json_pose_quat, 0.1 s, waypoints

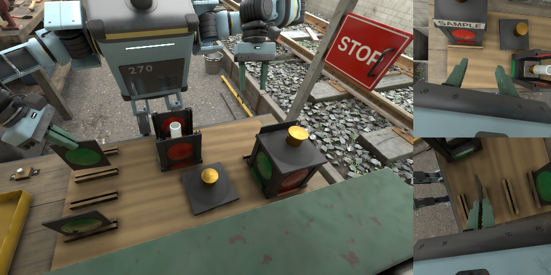R 461 -269 190, 2 47 -88, 99 -14 -5, 4. L 449 265 261, 49 -11 -87, -22 -98 0, 55. Base. Camera 883 -55 578, -63 25 -73, 34 94 3
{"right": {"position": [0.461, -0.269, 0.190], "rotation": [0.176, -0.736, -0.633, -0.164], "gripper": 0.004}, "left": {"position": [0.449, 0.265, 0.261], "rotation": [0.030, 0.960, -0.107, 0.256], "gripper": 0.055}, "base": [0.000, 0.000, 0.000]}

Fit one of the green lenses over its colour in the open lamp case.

{"right": {"position": [0.459, -0.243, 0.249], "rotation": [0.152, -0.804, -0.546, -0.181], "gripper": 0.000}, "left": {"position": [0.449, 0.266, 0.261], "rotation": [0.031, 0.960, -0.112, 0.256]}, "base": [0.000, 0.000, 0.001]}
